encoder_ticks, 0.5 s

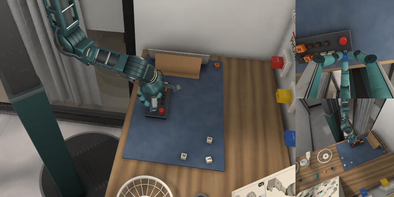R joints 62 -5 102 38 -83 108, 272 -226 65, 0 0 -100, -99 -16 0, 14, tips 0 -14 152, 14 8 152, -14 8 152. Torso joints 811. Base. Camera -122 -846 932, 34 57 -75, 85 -53 -1
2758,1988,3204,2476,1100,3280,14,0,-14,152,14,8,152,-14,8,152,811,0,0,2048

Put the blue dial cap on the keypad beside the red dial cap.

2758,1989,3194,2477,1108,3274,0,0,-6,148,3,2,146,-3,2,146,811,0,0,2048
